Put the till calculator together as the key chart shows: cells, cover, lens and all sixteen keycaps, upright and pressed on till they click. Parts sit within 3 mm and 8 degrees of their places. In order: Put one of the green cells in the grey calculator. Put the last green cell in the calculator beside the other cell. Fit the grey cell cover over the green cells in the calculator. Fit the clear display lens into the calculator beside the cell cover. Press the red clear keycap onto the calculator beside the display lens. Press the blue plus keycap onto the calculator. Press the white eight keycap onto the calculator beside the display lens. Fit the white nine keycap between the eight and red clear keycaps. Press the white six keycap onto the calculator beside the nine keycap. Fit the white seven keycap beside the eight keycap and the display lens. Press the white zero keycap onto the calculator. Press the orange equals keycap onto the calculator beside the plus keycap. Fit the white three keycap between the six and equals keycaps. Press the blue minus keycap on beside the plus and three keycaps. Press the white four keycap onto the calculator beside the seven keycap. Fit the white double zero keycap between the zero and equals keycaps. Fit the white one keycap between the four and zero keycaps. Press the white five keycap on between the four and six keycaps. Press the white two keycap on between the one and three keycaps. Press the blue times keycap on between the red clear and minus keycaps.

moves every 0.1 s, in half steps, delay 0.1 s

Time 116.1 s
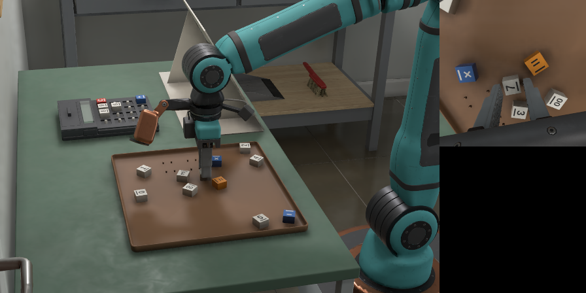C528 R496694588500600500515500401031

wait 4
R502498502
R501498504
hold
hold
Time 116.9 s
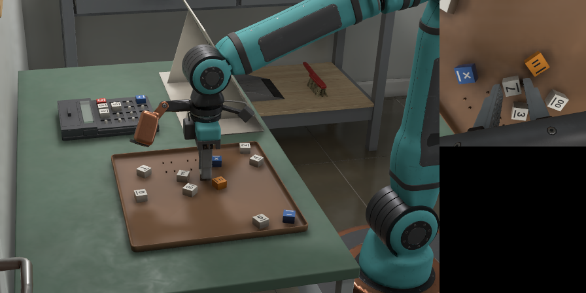C528 R496694588500600500515500401031

hold
R502498500500500500469
hold
hold
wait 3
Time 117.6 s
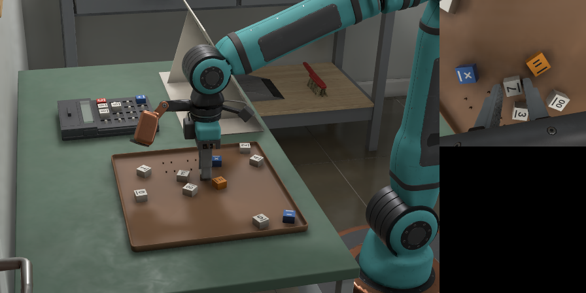C528 R496694588500600500515500401022

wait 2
R502496500
R502484500
R500470502
R493450507500496500500
R485438516500488500500
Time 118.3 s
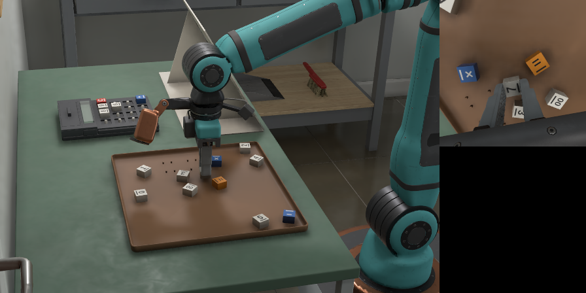C528 R496692588500600500515500401022

R471436528500476500500
R463442538500466500500
R453454545500458500500
R449462548500454500500
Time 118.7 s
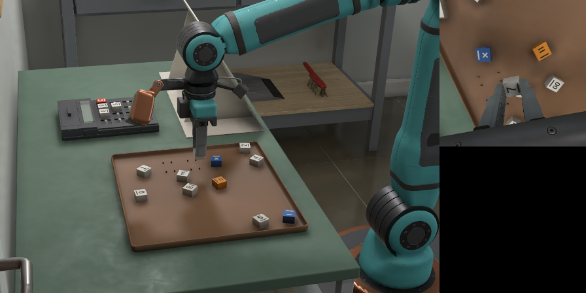C528 R492682592500600500527500404022

R446470551500452500500
R445476552500454500500
R444480556502454501500
R442484556502454501500
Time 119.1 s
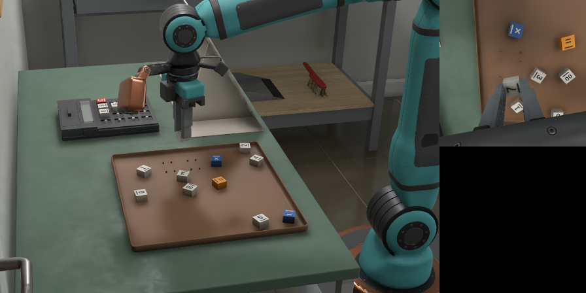C528 R482677600500600500552499415022

R443490555502452501500
R443494554500452500500
R445496555500454500500
R443496554500454500500
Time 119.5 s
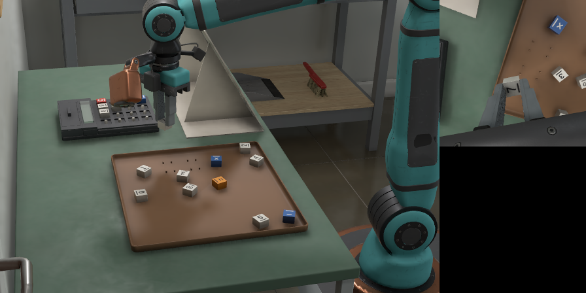C528 R472675610500600500574500433022

R445498553500454500500
R445498551501454502500
R446498554501454502500
R446498553501454502500
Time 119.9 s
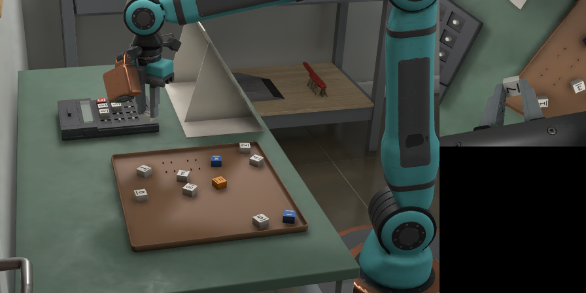C528 R462675619500600499590500456022

R444498555500454500500
R446498553502454499500
R445498553502454500500
R446498552502456500500
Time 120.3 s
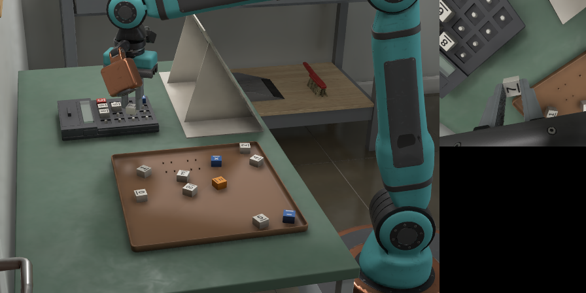C528 R452675629500600499599500483022

R447504552500458500500
R448506550500460500500
R453516547500464500500
R456522542502468502500
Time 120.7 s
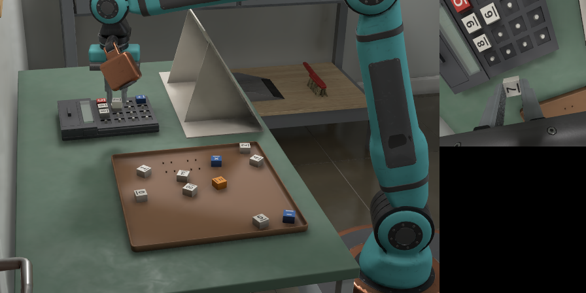C528 R442676639500600499599500512022

R467534531502478502500
R478538520
R492534508500496500500
R497524503
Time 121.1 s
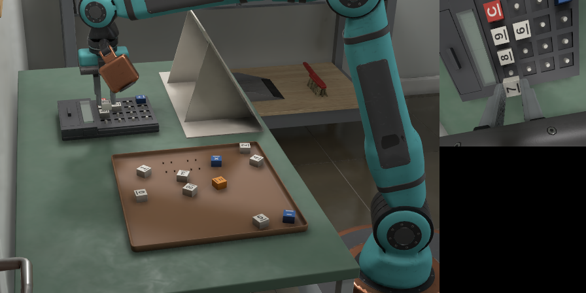C528 R436682644500600500597500524022

R502510500
hold
R502498499
hold
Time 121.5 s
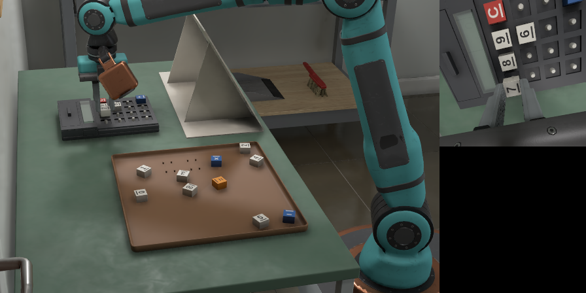C528 R436684645500600500597500525022

hold
hold
hold
R503496497
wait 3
R502506499
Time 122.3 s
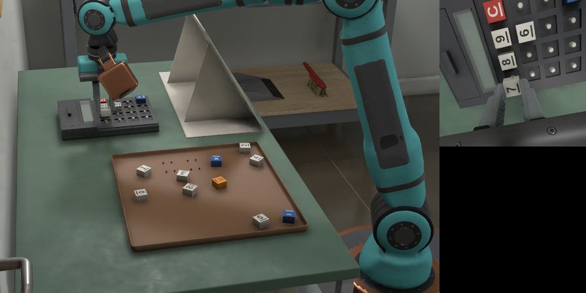C528 R436684644500600500597500525022

R502514500
R502522500
R502522500
R502520499
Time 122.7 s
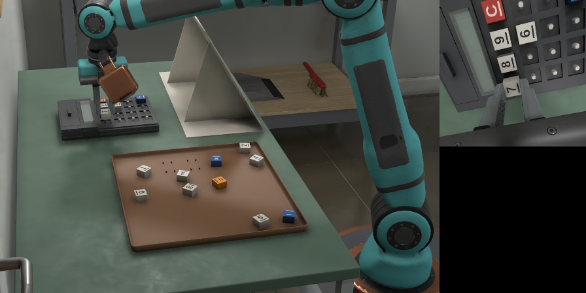C528 R436688644500600500597500525022

R502520499
R502518499
R500516498
R502516499
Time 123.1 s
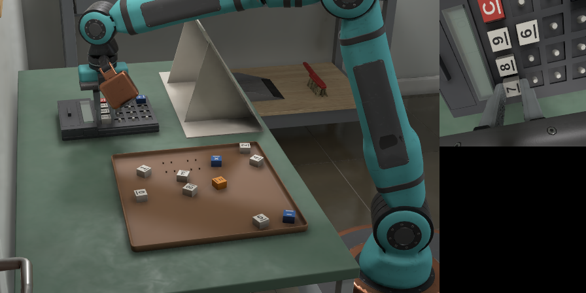C528 R436690644500600500597500525022

R500514498
R502504499
R502494499
R502492499
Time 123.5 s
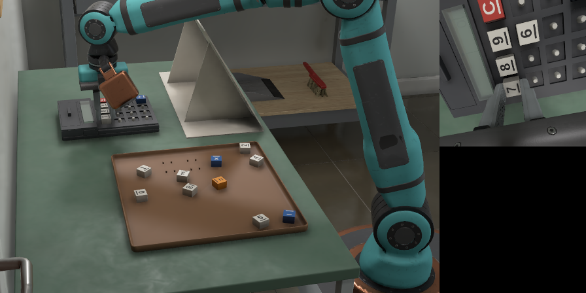C528 R436690644500600500597500525022

hold
hold
R502492499502500500510
R502492499500500500509
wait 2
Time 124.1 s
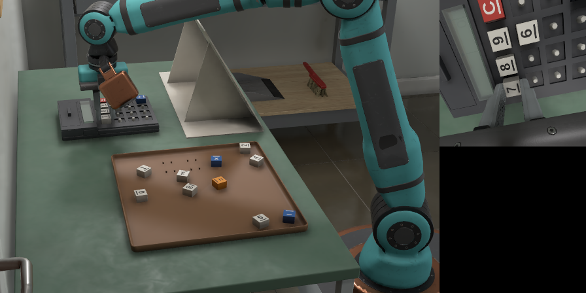C528 R436690644500600500597500525022

hold
hold
R502496500
R500486500
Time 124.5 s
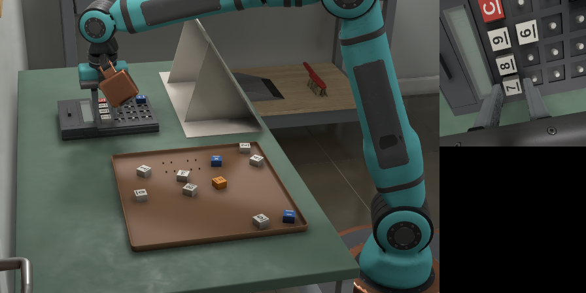C528 R436689644500600499597500525031

R503470497
R507452481
R516442463
R525440434502498500500
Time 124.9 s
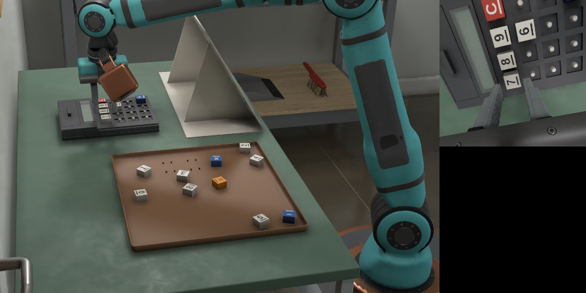C528 R436684643500600499597500525031

R534444408
R542458385500496500500
R547472376
R548484370498496499500
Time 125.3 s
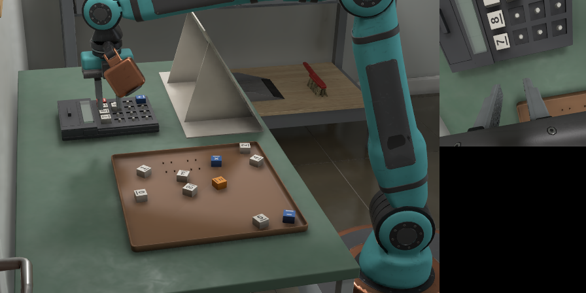C528 R442676627500600500597500526031

R548494368500496500500
R549496368
R549500368500496500500
R550500369498496499500
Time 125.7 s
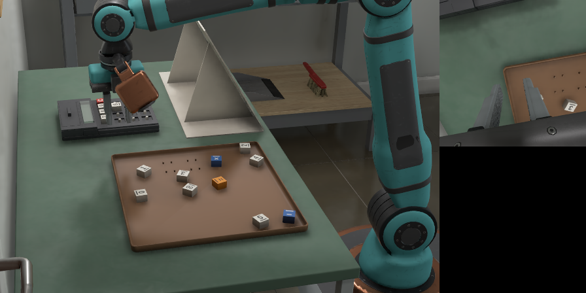C528 R450675605500600501596500528031

R548506368
R546516372498496499500
R545526380
R541536393498496501500
